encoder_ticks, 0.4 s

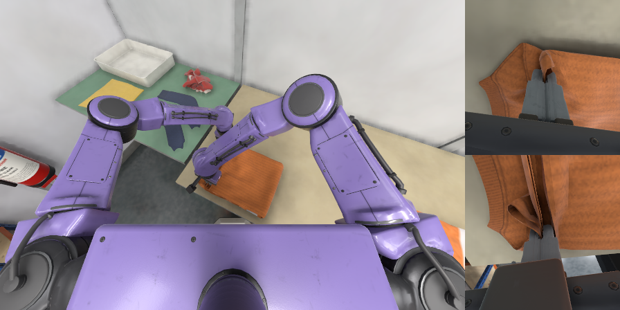R joints 107 -15 48 98 -65 -47 140, 336 101 836, 3 6 -100, -44 -89 -7, 4. L joints 92 12 57 77 -54 -64 -132, 510 14 836, -6 -12 -99, -44 -89 14, 4. Torso joints 802. Base. Head 0 62. Camera 114 0 1498, 47 0 -88, 0 -100 0
3267,1883,2599,3159,1310,1512,3640,4,3095,2180,2695,2920,1433,1323,544,4,802,0,0,2048,2049,2754

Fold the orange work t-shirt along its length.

3277,1877,2586,3171,1231,1581,3679,32,3091,2187,2691,2909,1436,1318,530,32,802,0,0,2048,2047,2753
